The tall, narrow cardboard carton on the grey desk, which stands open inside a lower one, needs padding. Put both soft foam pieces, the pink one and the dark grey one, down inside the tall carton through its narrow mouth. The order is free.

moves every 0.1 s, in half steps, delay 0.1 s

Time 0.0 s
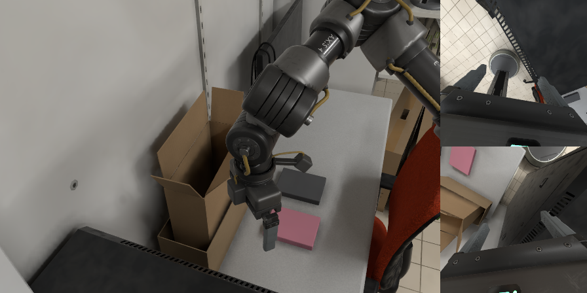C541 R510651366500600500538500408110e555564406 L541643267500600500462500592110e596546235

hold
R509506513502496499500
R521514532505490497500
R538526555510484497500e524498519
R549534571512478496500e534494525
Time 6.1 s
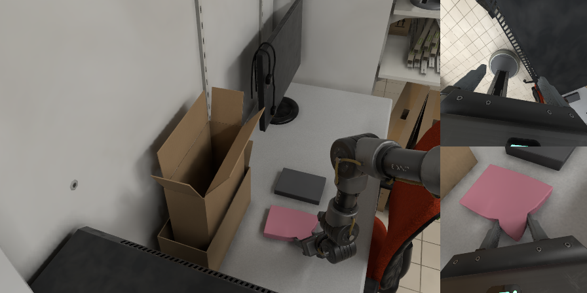C541 R558777448472569566592500539052e576663424 L541643267500600500462500592110e596546236

R501440497500500500490
R503420496500498500490
R502406495497496499490
R498400492496494497490
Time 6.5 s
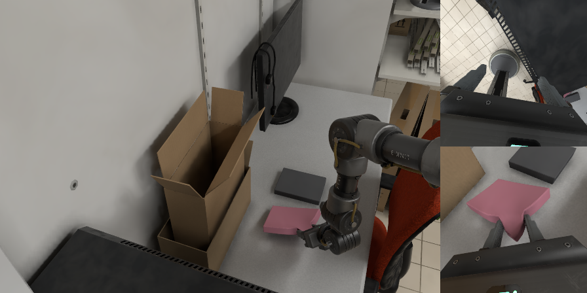C541 R559761447471570565592500540047e575647431 L541643267500600500462500592110e596546236

R494398492495490496500
R492400493495486494500
R492398493495486494493
R492402493495486494500
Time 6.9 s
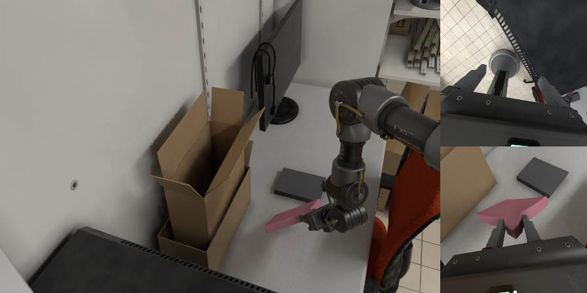C541 R557742446469573561588498547033e574630435 L541643267500600500462500592110e596546236

R492412493495488496490
R495426494495490496490
R497452495498492496506e510444502
R497480499499496498500
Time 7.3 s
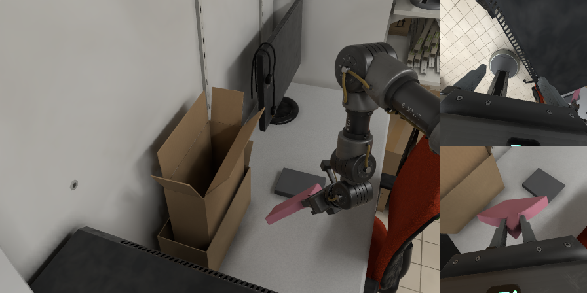C541 R556723444467576555584497555027e575607436 L541643267500600500462500592110e596546236

hold
R499500503500500500496
hold
hold
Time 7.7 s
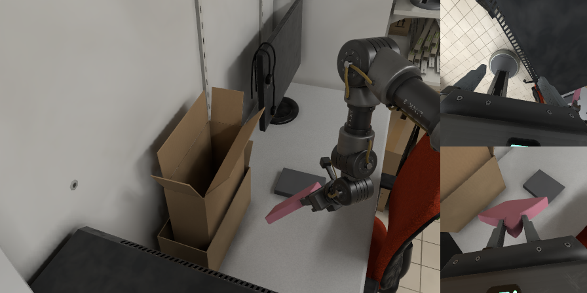C541 R556723444467577555583497555034e576606437 L541643267500600500462500592110e596546236

hold
hold
hold
R498476496499496498496
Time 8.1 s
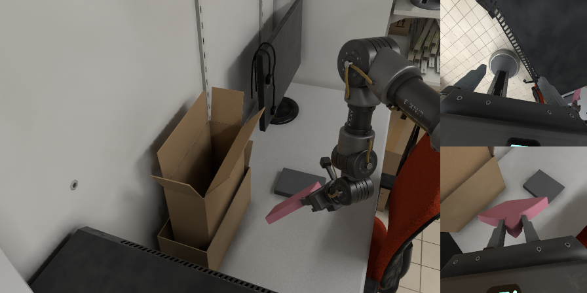C541 R556723444467577555583497555034e576606437 L541643267500600500462500592110e596546236

R495448494496492497508
R494426492495490496500
R496448493496492497500
hold
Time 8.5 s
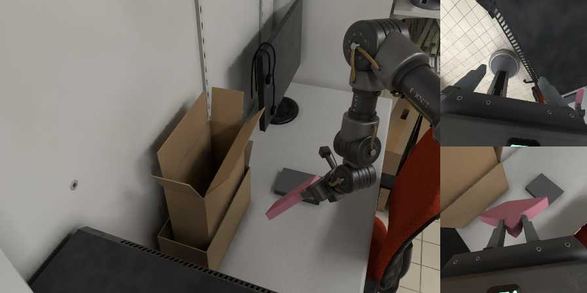C541 R555712443466578552580496560034e577596435 L541643267500600500462500593110e596546236

R500500500
hold
R498500501
R498482496499498498500
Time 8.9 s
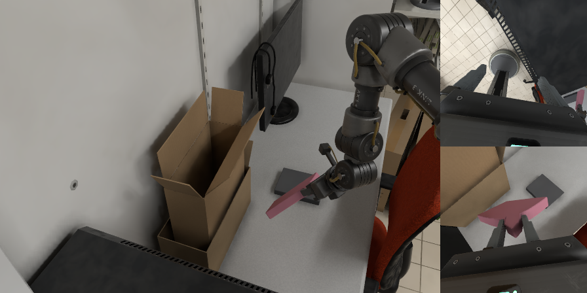C541 R555712443465579551580496560034e578593435 L541643267500600500462500592110e596546235

R499460494498494496500
R497446495496492497500
R495446494496492497500
R495448496496492497500
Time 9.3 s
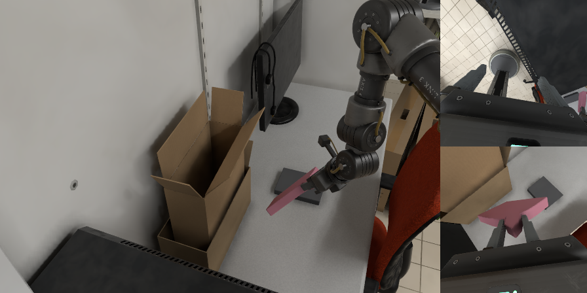C541 R554702442465581547577496564034e580582432 L541643267500600500462500592110e596546236

R494448497497492495500
R492428493495490494500
R492406489495486494500
R491392487495484494500
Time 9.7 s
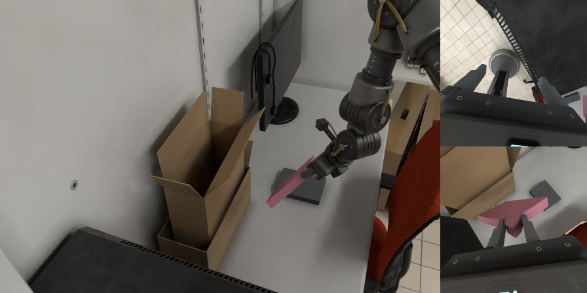C541 R552690441465583543572495569034e583570427 L541643268500600500462500593110e596546236

R493390486493484495500
R493398486493484495500
R492406489495484494500
R489418492495486494500e601462477
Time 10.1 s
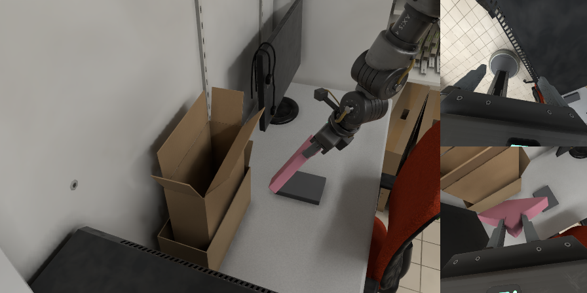C541 R551667438463586535563496577034e593548413 L542643267500600500462500592110e596546236

R492436493495490496500e643514531
R497448499496494497500e629540548
R501452502496494497500e591540536
R496450497495494496500e566536526
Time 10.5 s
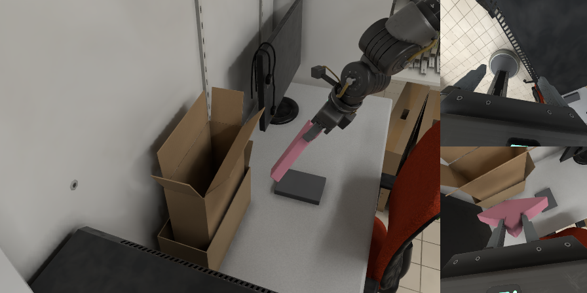C541 R549654437464588529557497582034e617547414 L542643267500600500462500592110e596546235

R490430489496490493500e559538523
R486406487496486493500e552534518
R489392488495484494500e534522509
R490392489494484492500e511510508
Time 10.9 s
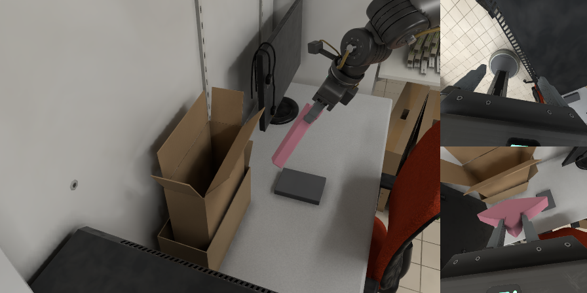C541 R548637435465591523550497587034e631555419 L541643267500600500462500592110e596546236

R478396496494484492500e480506513
R456406503495484494500e452494507
R428436518495488494500e423482500
R406468531495492496500
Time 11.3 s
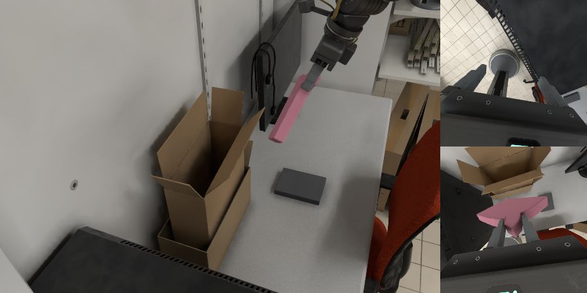C541 R540614436468594514539500592034e624554420 L542643267500600500462500593110e596546236

R395498541
R395514546
R399522549503498501500
R403524547
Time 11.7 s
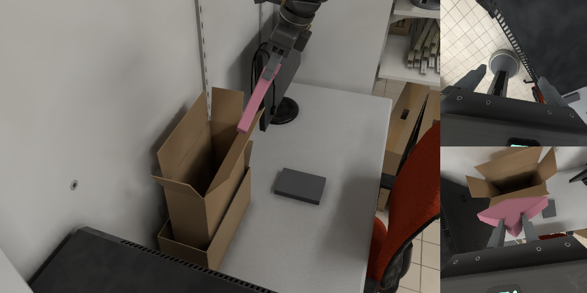C541 R521615443469594512537501593034e607553420 L541643267500600500462500592110e596546236

R403532544
R407544542
R418562537
R429576533
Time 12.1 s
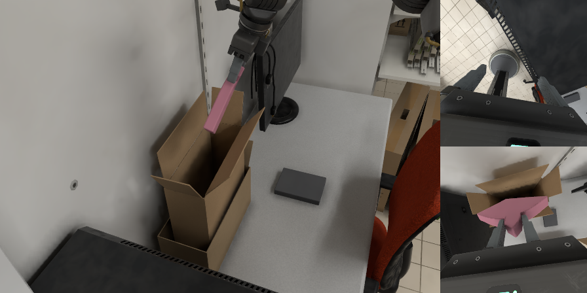C541 R500624453469594512537500593034e580560419 L541643267500600500462500592110e597546236

R446588526
R460594519
R469594514
R474594511
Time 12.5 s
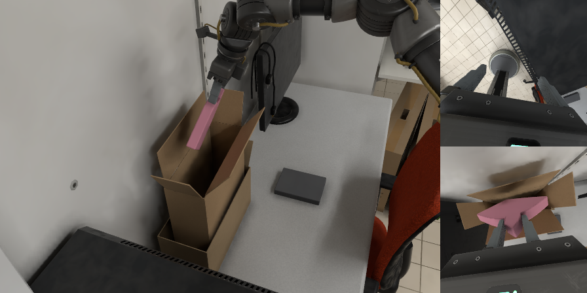C541 R491641457469594512537500593034e572568421 L541643267500600500462500593110e596546236

R476596510
R477594508
R483590507
R487588505
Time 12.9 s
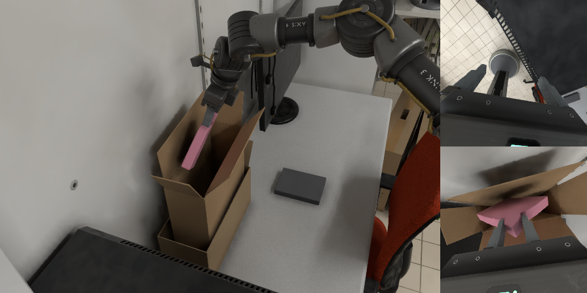C541 R486663459469594512537500593034e564583425 L541643267500600500462500592110e597546236

R488586507
R488582504
R490578503
R490576503
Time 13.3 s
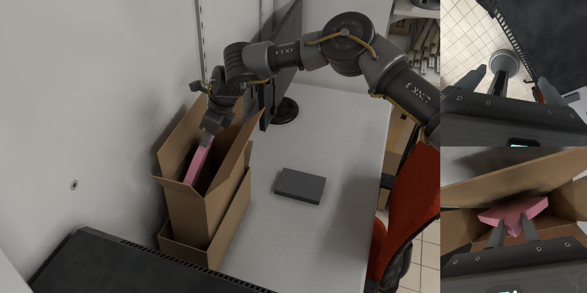C541 R483681460469594513537500593034e560594426 L541643267500600500462500592110e597546236

R490568503
R493564504
R494556501
R496546502
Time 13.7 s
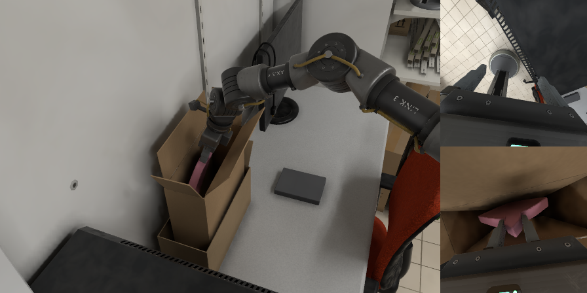C541 R481695461469594513537500593034e555602424 L541643267500600500462500592110e597546236

R498528501
hold
hold
hold
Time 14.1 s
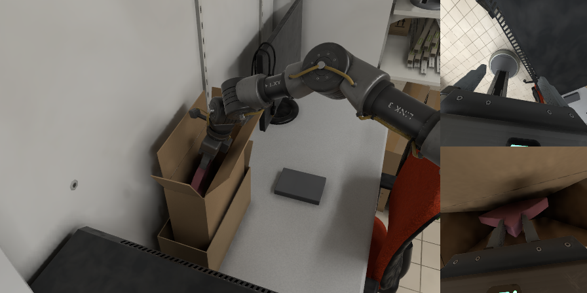C541 R481699461468594513537500593034e554604424 L541643267500600500462500593110e596546236

hold
hold
R499500498500500500540
R499500498500500500540
R500498500500500500540
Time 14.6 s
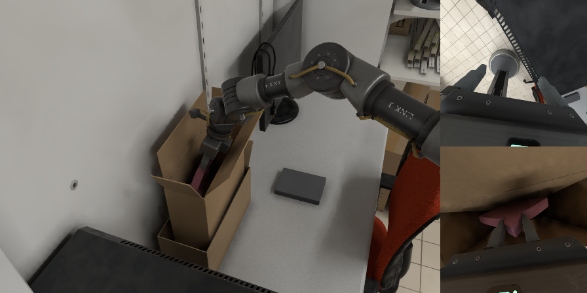C541 R481699461468594513537500593040e554604424 L541643267500600500462500592110e596546236

R502498499500500500540
R502498499
hold
hold
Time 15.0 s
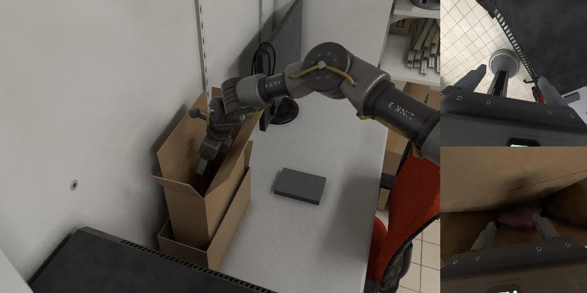C541 R481698461468594513537500593086e554604424 L541643267500600500462500592110e596546236

R500500500
hold
hold
hold
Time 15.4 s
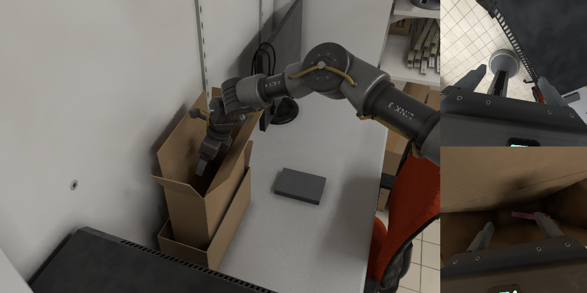C541 R481698461468594513537500593088e554604424 L541643267500600500462500592110e596546236

hold
R505474497
R511448494
R515426490
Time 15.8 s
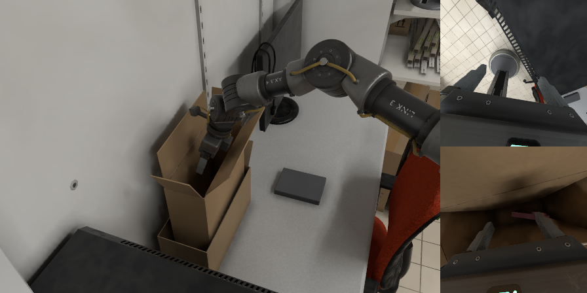C541 R481695461468594513537500593088e555603424 L541643267500600500462500592110e596546236

R521414489500498500500e535442511
R527404488e542430507
R536398486
R542400485
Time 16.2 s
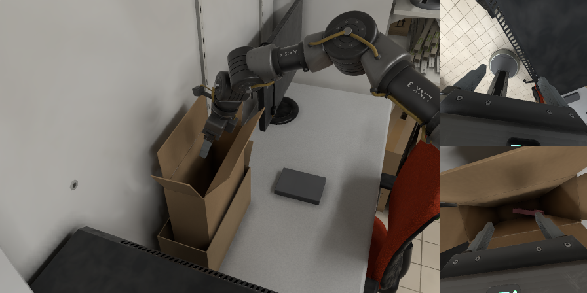C541 R487674458468594512536500593088e566587427 L541643267500600500462500592110e596546236

R549402486500502500504
R563412492504508503500
R579426499505516506511
R593448510508524507500
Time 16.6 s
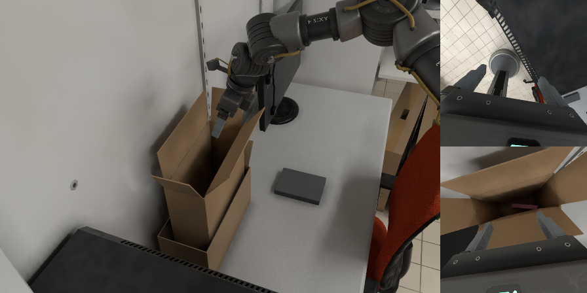C541 R497658456466593515540499592098e577576428 L541643267501600500462500593110e596546236

R601470517510528511507
R602494523513530511500
R602510526513532511503
R594534528510530511500
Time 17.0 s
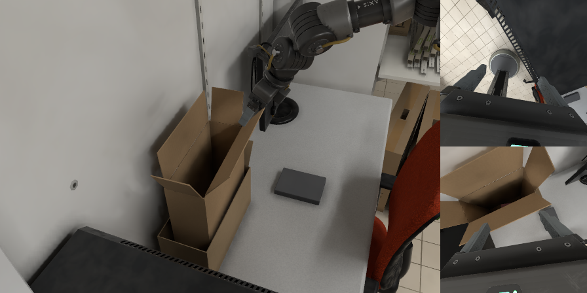C541 R519653460464588530558496581109e598568430 L542643267500600500462500593110e596546236

R583554529509526509500
R568574530508520507500
R552588529507516505500
R544596529505514506500
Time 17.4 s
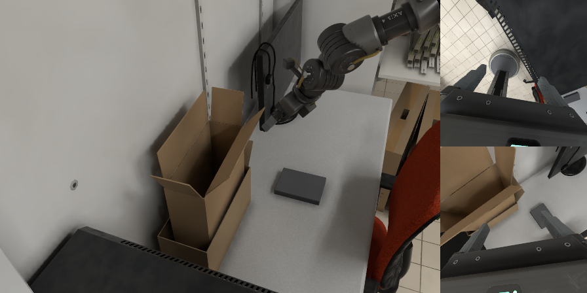C541 R535665466464583542572495570109e611571433 L541643267500600500462500592110e596546235

R539596527505512504500
R540598524505510504500
R540596524505510504500
R539594527505510504500
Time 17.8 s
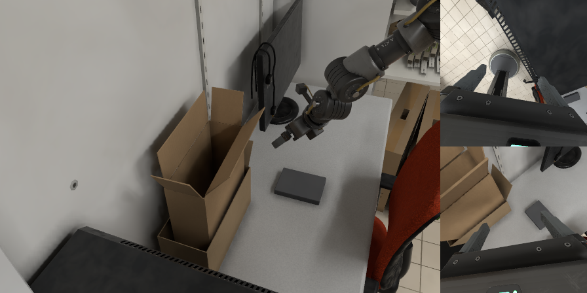C541 R544687472465580548578496563109e611582438 L541643267500600500462500593110e597546235

R539596527505512504500
R541598526505512504500
R539596527505510504500
R539596527505510504500
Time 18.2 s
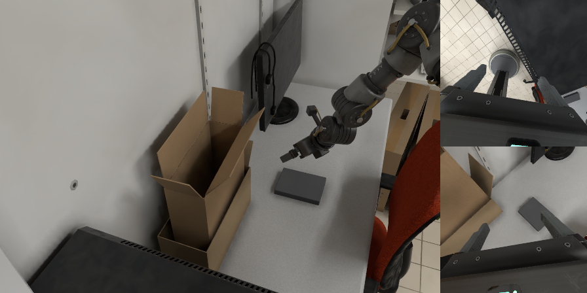C541 R552707478467578554583497556109e606594441 L541643267500600500462500592110e597546235

R538596525505512504500
R538596525506512503500e405574491
R538596525506510503500e384588477
R541596526505510504500e391606469
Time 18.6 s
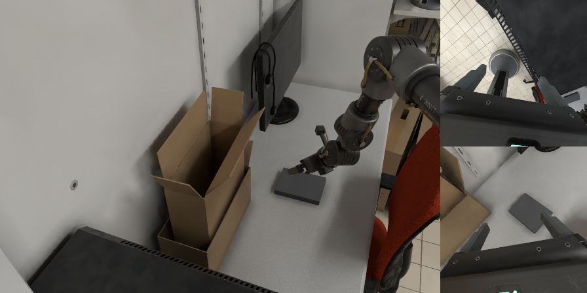C541 R561731485469574560588498548109e584613440 L542643267500600500462500592110e597546235

R541598526505512504500e420620463
R540594524505512504500e452620464
R543594522505512504500e483618468
R537578519505510504500e508596476
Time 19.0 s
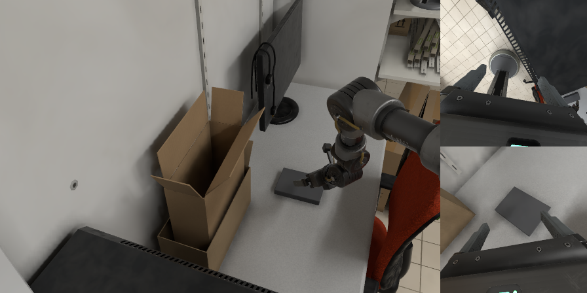C541 R569751490471571564591500541109e573639433 L541643267500600500462500592110e596546235

R531560515504508503500e518572484
R519532510
R508512503502504499500
hold
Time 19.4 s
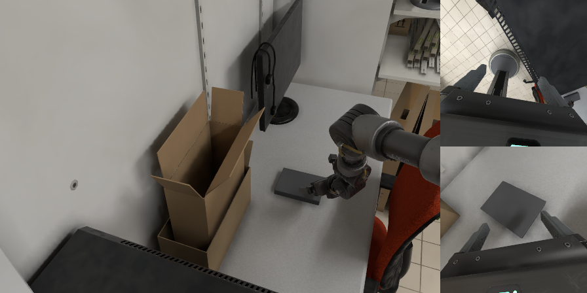C541 R573759492472570566593501538109e575649430 L541643267500600500462500593110e596546236

hold
R502516499
R502536499500498500500
R504552498
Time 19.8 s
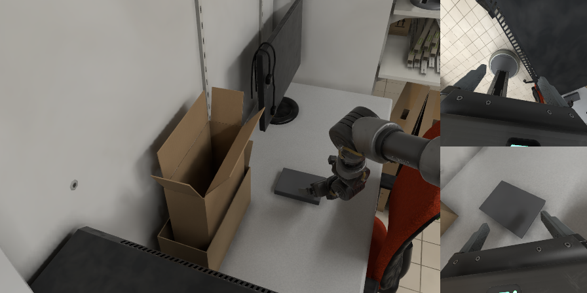C541 R573762492473570566593500538109e576650430 L541643267500600500462500592110e596546236

R504556500
R504556503
R500548509
R498536513
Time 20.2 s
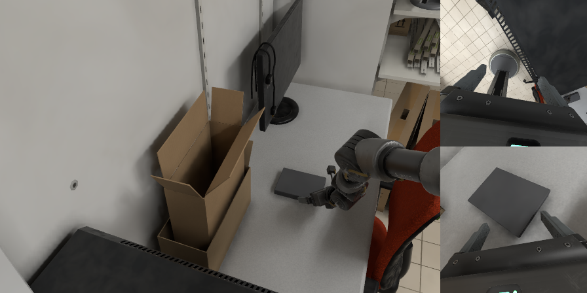C541 R574775493472570566592500538109e581667423 L541643267500600500462500592110e596546235

R495522512
R497510508
hold
hold
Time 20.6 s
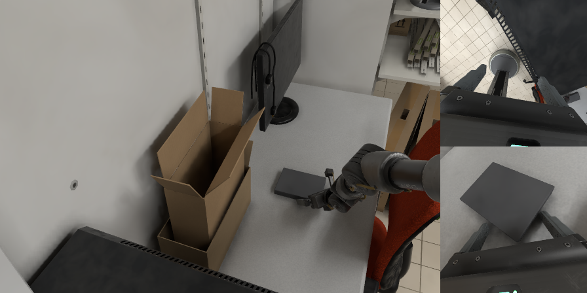C541 R573778495472569566592500538109e584672421 L541643267500600500462500592110e596546236

hold
R498500501500500500460
R498500501500500500460
R499498503500498500460
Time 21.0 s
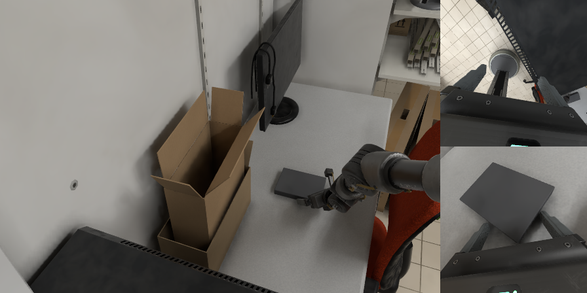C541 R573778495473569567592500538100e584672421 L541643267500600500462500592110e596546236

R499498503500500500490
R499498503500500500490
R498498501500500500490
R499498503500500500490
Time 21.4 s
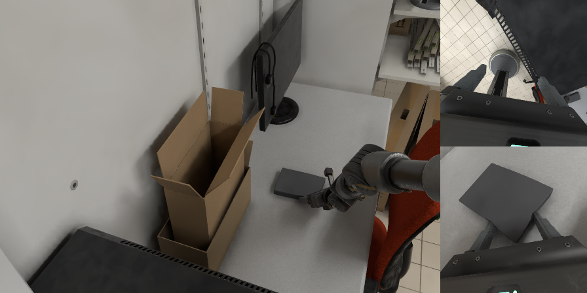C541 R573778496472570566592500539074e584672421 L541643267500600500462500592110e596546236

R499498503500500500490
R499498503500500500490
R499496503500500500490
R500478500500500500490
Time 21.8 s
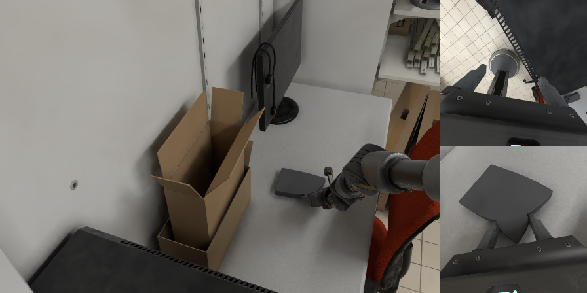C541 R573777496472570566592500538062e584672421 L541643267500600500462500592110e596546236

R501458497
R501434497500500500490
R502420495500500500490
R502408495500500500490
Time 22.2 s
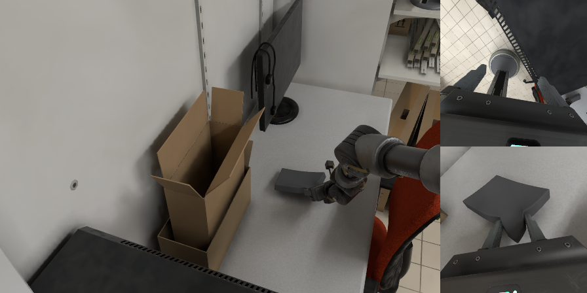C541 R573767496472569567592500538047e579661426 L541643267500600500462500592110e596546236

R500406491499500498490
R498404492499500498490
R498404492498500501490
R498402492
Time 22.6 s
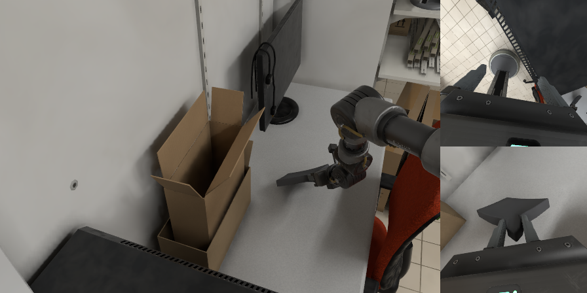C541 R573747494473570567592499538033e576638434 L541643267500600500462500592110e596546236

R497408495500500500500
R497444495
hold
hold
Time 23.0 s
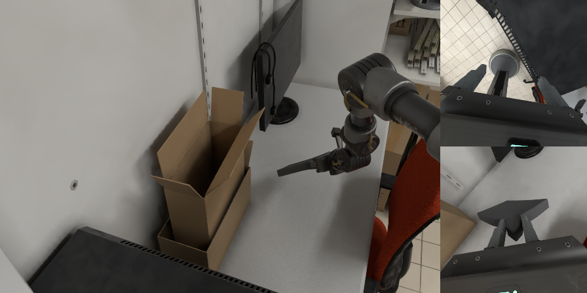C541 R572732492473570567593499538032e578619438 L542643267500600500462500592110e596546236

R499502503
hold
hold
hold
